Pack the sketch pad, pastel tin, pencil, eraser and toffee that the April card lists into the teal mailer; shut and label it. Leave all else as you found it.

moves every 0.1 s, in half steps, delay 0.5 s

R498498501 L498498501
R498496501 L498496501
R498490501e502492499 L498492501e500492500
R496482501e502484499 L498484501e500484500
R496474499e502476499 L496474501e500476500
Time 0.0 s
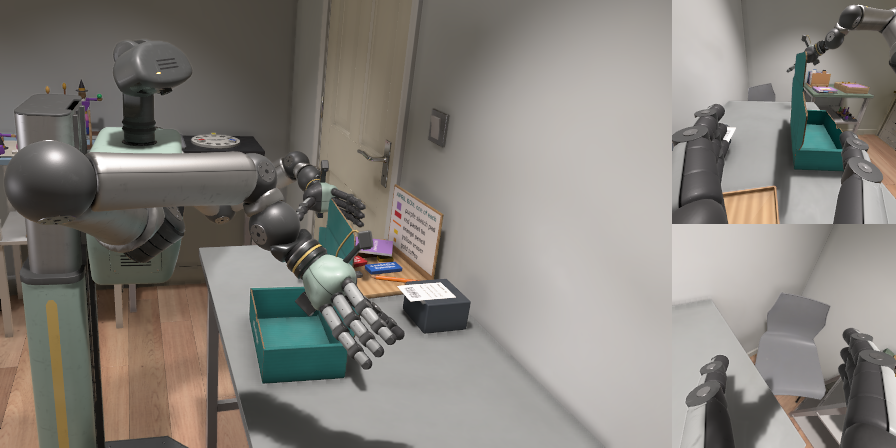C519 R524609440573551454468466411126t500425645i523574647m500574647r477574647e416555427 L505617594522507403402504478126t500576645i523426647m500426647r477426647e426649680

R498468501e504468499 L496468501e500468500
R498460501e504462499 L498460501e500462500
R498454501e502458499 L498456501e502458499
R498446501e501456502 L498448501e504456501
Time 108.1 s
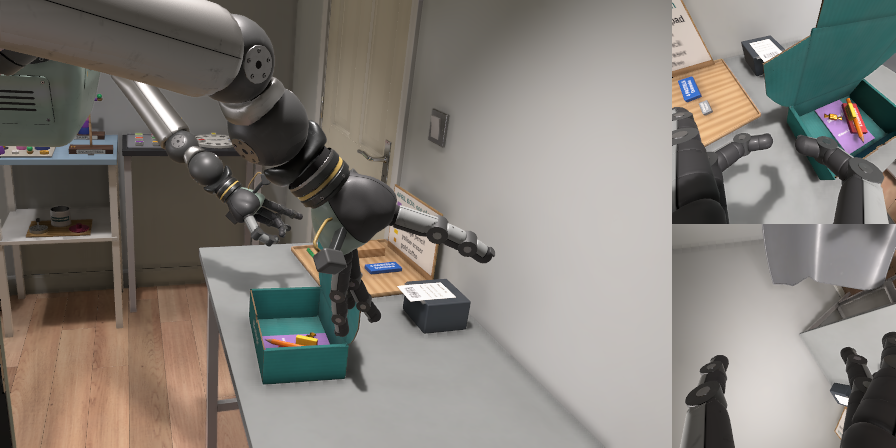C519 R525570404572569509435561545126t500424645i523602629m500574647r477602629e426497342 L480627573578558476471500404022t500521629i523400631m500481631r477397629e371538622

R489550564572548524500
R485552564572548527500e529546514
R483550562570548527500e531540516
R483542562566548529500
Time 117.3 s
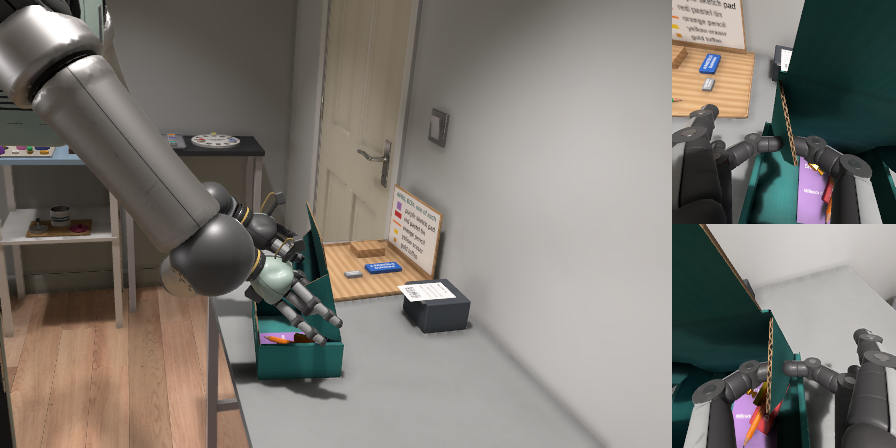C519 R499632505580553527523514404000t500488627i523582643m500506628r477582643e465572417 L490630554584553512523486404001t500511629i523422645m500491628r477422645e379572600

R487536488496486492500 L484532495506514495500
R490532490496488495500 L486528495505512496500t500493495m500509496
R495520494 L492516497t500498499m500503499
R498508496 Lt500501500m500500501
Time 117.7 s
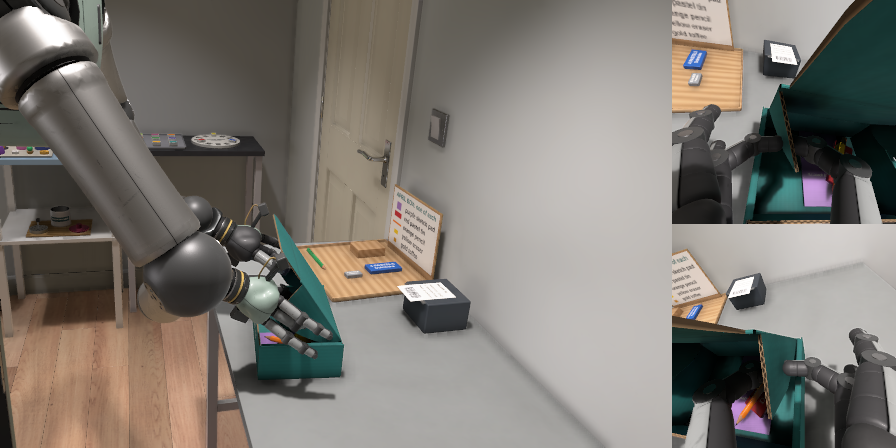C519 R494637504580548536533515407000t500488627i523579645m500506628r477579645e460575412 L485636554588548503512485402002t500511629i523423645m500491628r477422645e376570602

Lm500499500
Lt500502500
Lm500499500
Lt500505500i500497499m500497500r500497499
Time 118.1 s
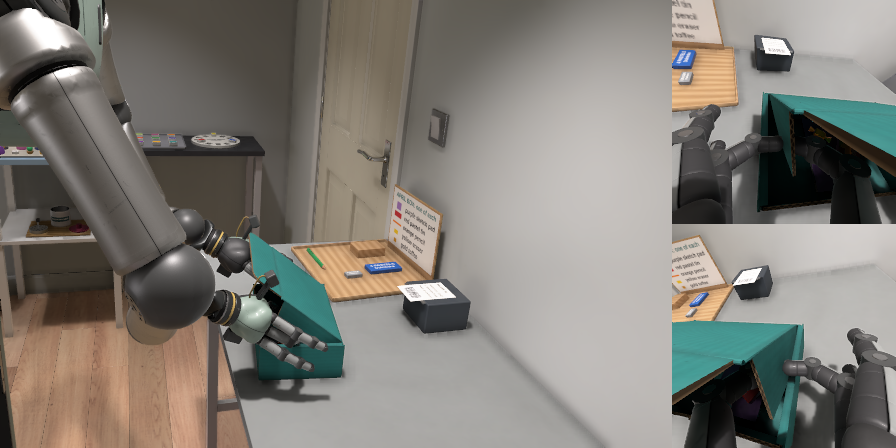C519 R491644502579545542542511410001t500488627i523578645m500506628r477578645e455577409 L482643554589545498503489401001t500510629i523423645m500492628r477422645e374570602

Lt500506500i500489495m500493501r500489494
L500500497t500505499i500483491m500493501r500484490
Li500486492m500493501r500483489
L498498496i500487491m500495501r500487491
L494498495t500504500i500490492m500493501r500491493
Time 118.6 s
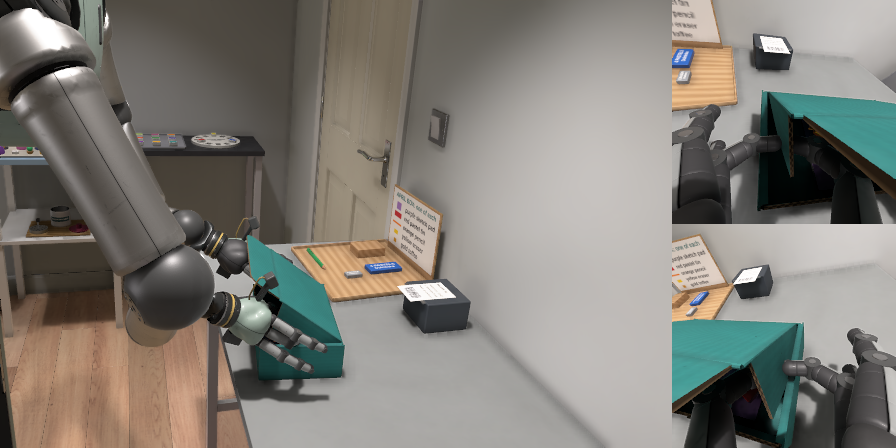C519 R491644502579545542542511410001t500488627i523578645m500506628r477578645e455577409 L482643553589545497502489401005t500512630i523423645m500490629r477422645e374570602

L486498495t500508501m500491501r500494495
L474496495502500501500t500511501i500495496m500488500
L461492496502500504500t500512500m500489499
L443488493502498507500t500510501m500495500
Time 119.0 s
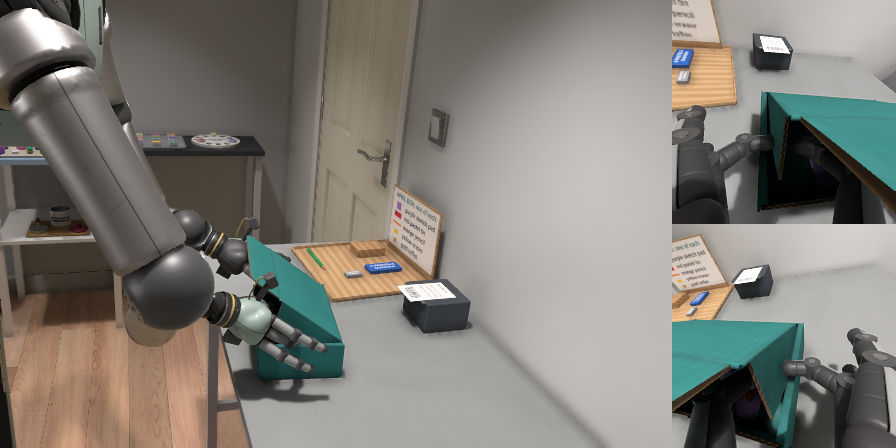C519 R491644502579545542542511410001t500487627i523578645m500506628r477578645e455577409 L482643553589545497502489401017t500517629i523408638m500482630r477408637e374570602

L429486492502498507500m500499500r500499499e472480511
L423484490504498508500m500502500e470480513
L428474486504496511500t500502499e470482510
L445454477505494514500t500501499
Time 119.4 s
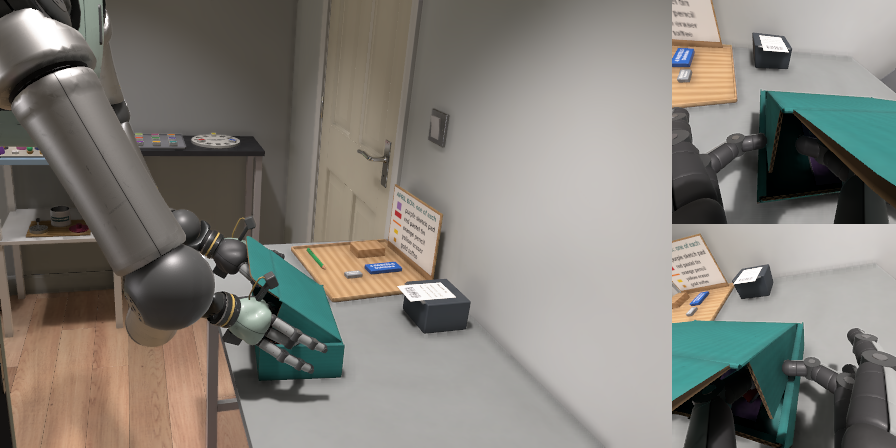C519 R491644502579545542542511410001t500487627i523578645m500506628r477578645e455577409 L478643553589546497502490401036t500524629i523398630m500471631r477399630e371568603

L470432467504494518500
L493420460503494520500
L509414457504494521500
L514418458506494519500e516560445
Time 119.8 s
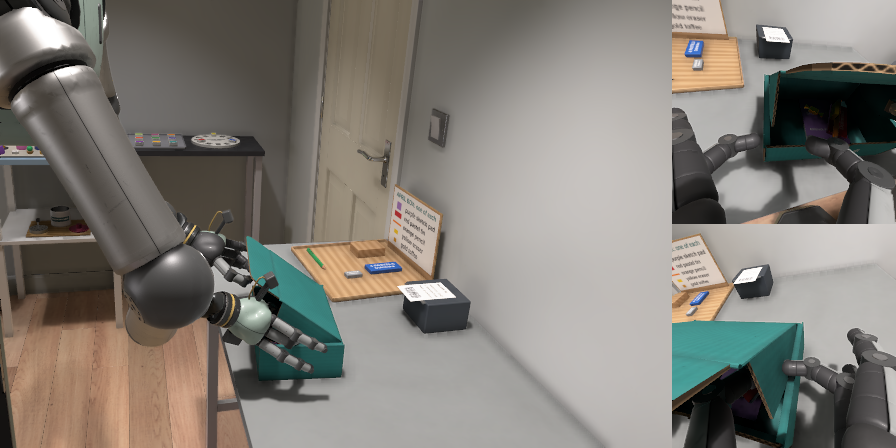C519 R491644503579545542542511410001t500487627i523578645m500506629r477578645e455577409 L462640551586551500505492400046t500532630i523397629m500468631r477398629e364564605

L513426462504494515500
L508444469503496512500e501578398
L504464478501498508500e488564396
L501482488501498506500e489538432
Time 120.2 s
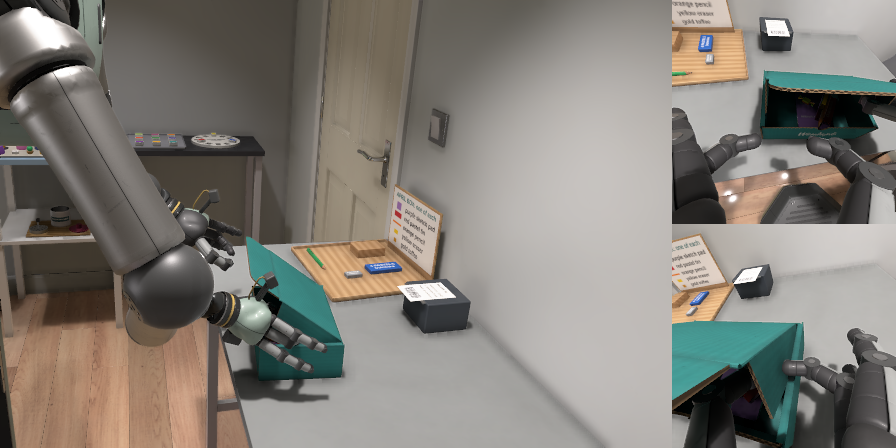C519 R491644503579545542542511410001t500487627i523578645m500506629r477578645e455577409 L457625544578562505510496401046t500533629i523397629m500469630r477397629e363567603

Le496514472
hold
L499500502501500498500
hold
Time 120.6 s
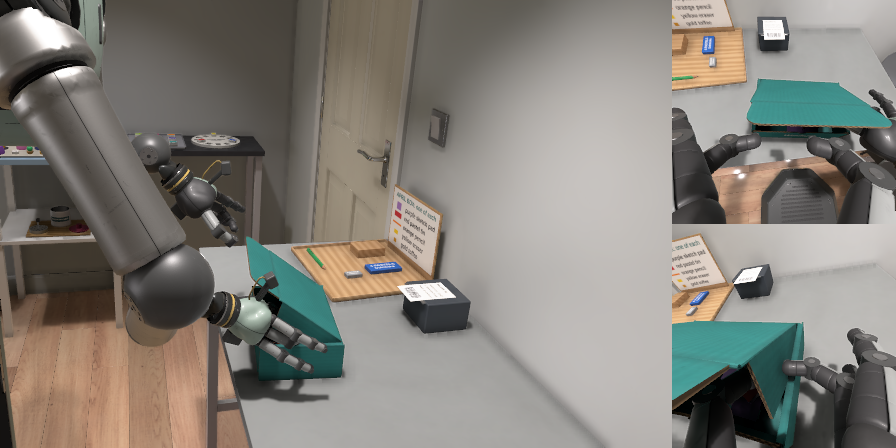C519 R491644502579545542542511410001t500487627i523578645m500506629r477578645e455577409 L459611538570571509513499401046t500533629i523397629m500469630r477397629e364581584

hold
L515502496e504512481
L535506494500500503500e508520466
L550512493499502504500e514518461
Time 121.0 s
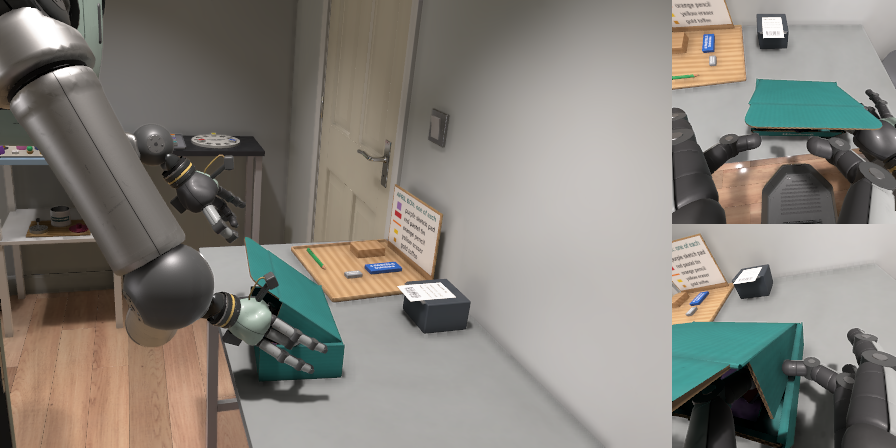C519 R491644502579545542542511410001t500487627i523578645m500506629r477578645e455577409 L459609537569572510514500401046t500533629i523397629m500469630r477397629e363583580

L558518493499502504500e523512480
Rt500509496m500487492 L544530498e516498509
Rt500507497m500490494 L522536501500500500500e498488526
Rt500502499m500496498 L497534500
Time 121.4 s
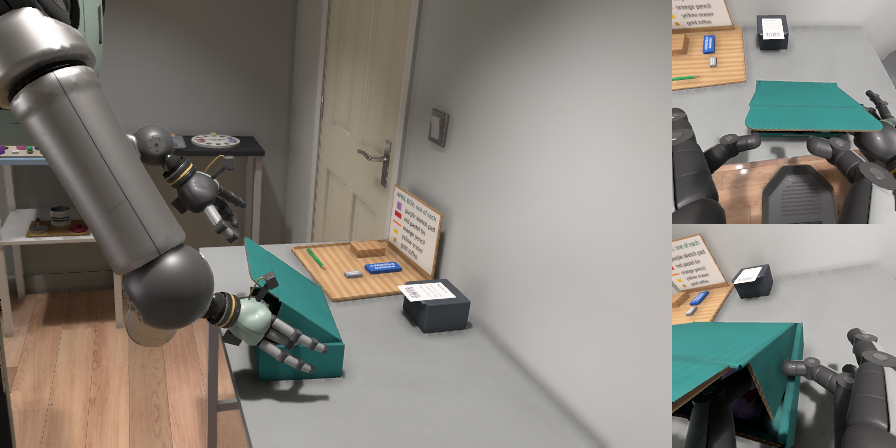C519 R491644502579545542542511410001t500487627i523578645m500506629r477578645e455577409 L462610537569572510514500401046t500533629i523397629m500469630r477397629e364585576

Rt500499500m500500501 L485526496
R495500496m500501500 L486512495
R486500495t500499500
R473498492t500499500m500502500e481510496
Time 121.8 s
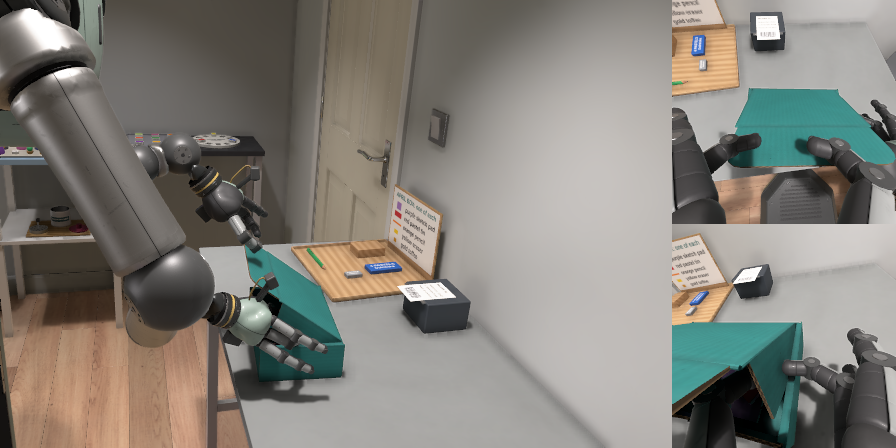C519 R491644502579545542542511410000t500487627i523578645m500505629r477578645e455577409 L472616536566574510514501401046t500533629i523397629m500469630r477397629e366586576

R460492490497502500500t500497500m500503500e464520488
R439488485495504504500t500492501i500508496m500509501r500508496e439532482
R423486480494506505500t500488501i500516491m500513501r500516491e416538479
R415484477494506505500t500488501i500517490m500515501r500517490e401536479
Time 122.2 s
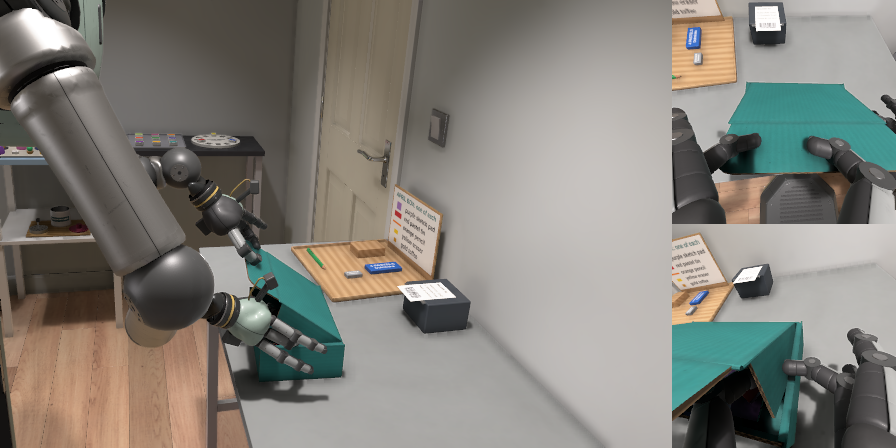C519 R490645502579546542542511410002t500486628i523578645m500506629r477578645e455578409 L471621536567574509514500401046t500533629i523397629m500469630r477397629e363585577

R422480474492506507500t500488501i500516490m500515501r500516490e400528473 L496502499
R453466455488500509500t500489501i500511492m500513500r500511492e424506448 L490514497
R493452440486494512500i500507494m500509500r500507494e454482421 L482528497
R529448447483488512500t500496501i500504496r500504496e487468420 L476540495t500500501
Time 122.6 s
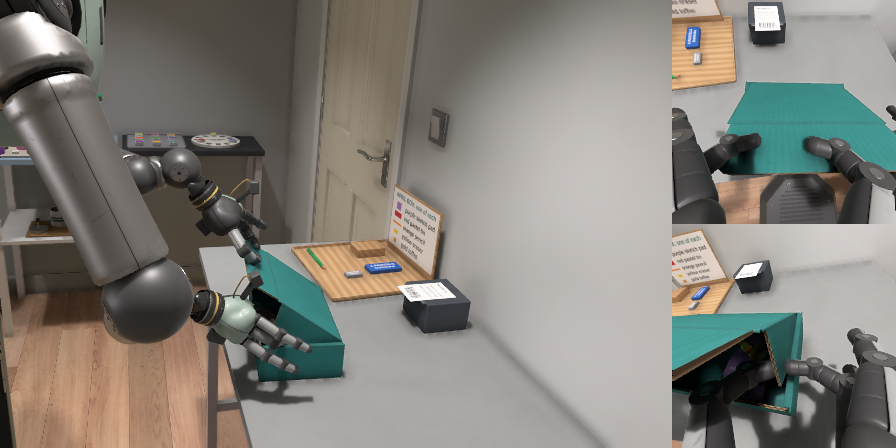C519 R480643500578549539540509409012t500482628i523581644m500511629r477581644e442584405 L471621536567574509513500401046t500533629i523397629m500469630r477397629e363585578

R554452471482484514500e525464444 L472548494
R563472519483482512500t500501499e554478488 L474554495
R565494563484482511500t500501499i500501499r500501499 L477554498
R564506585487484510500 L480554500
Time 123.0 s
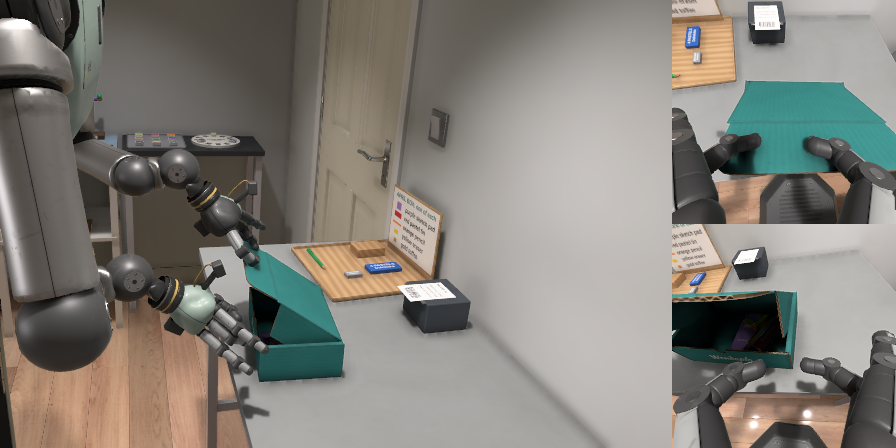C519 R467637491575557534538505408041t500469629i523599632m500528630r477599632e426585393 L469623536567574509513500401046t500533629i523397629m500469630r477397629e361584578

R559510584488484509500 L483554500
R556510582488484509500 L484546498
R558510583488484509500 L488536496
R555514581488484509500 L494518498
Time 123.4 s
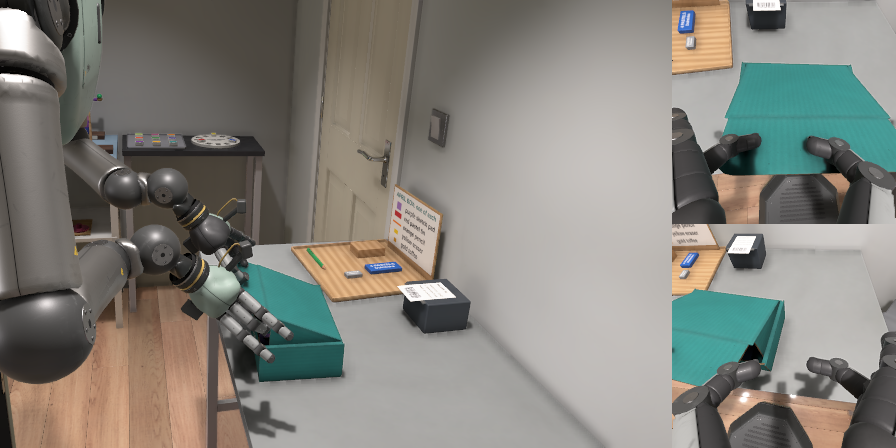C519 R478630490565568534549497413046t500467629i523602629m500531630r477602629e435581390 L464634534567574509513500401045t500532629i523397629m500469630r477397629e357582579

R551520575490486510500 Lt500500499
R535536554492490507500
R517552530498494503500 L498500499
R506556509500496500500e504500518
